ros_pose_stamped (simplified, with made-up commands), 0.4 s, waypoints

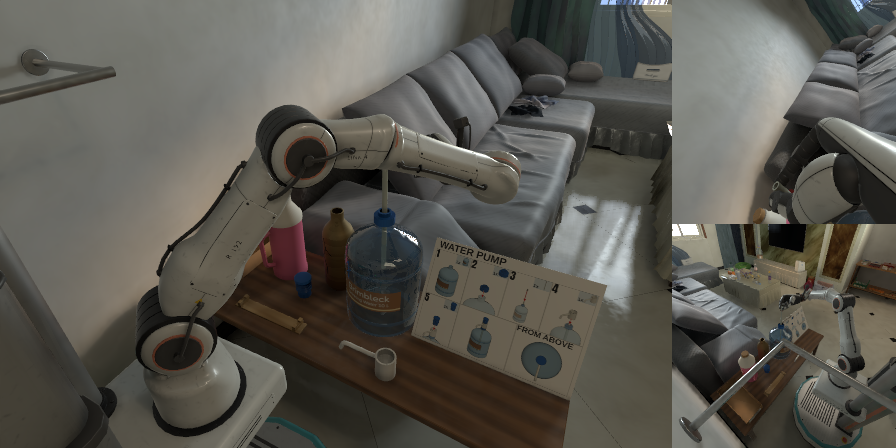R 651 -132 1017, -9 97 -22, 100 8 -2, 0, tips 22 51 176, 23 78 178, 9 64 89, -14 61 79, -31 59 72. Camera -211 -470 1415, 73 42 -54, 47 -88 -5
pose: {position: {x: 0.6505, y: -0.1321, z: 1.0174}, orientation: {x: -0.532, y: -0.573, z: -0.418, w: 0.463}}
gripper: {position: 0.0000}
thumb: {thumb_x: 0.0218, thumb_y: 0.0513, thumb_z: 0.1758}
index: {index_x: 0.0230, index_y: 0.0784, index_z: 0.1777}
middle: {middle_x: 0.0092, middle_y: 0.0637, middle_z: 0.0894}
ring: {ring_x: -0.0140, ring_y: 0.0606, ring_z: 0.0790}
little: {little_x: -0.0312, little_y: 0.0592, little_z: 0.0719}

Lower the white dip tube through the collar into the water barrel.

pose: {position: {x: 0.6505, y: -0.1313, z: 0.9197}, orientation: {x: -0.533, y: -0.574, z: -0.416, w: 0.462}}
thumb: {thumb_x: 0.0272, thumb_y: 0.0854, thumb_z: 0.1617}
index: {index_x: 0.0297, index_y: 0.0448, index_z: 0.1615}
middle: {middle_x: 0.0091, middle_y: 0.0636, middle_z: 0.0900}
ring: {ring_x: -0.0143, ring_y: 0.0602, ring_z: 0.0793}
little: {little_x: -0.0305, little_y: 0.0587, little_z: 0.0720}
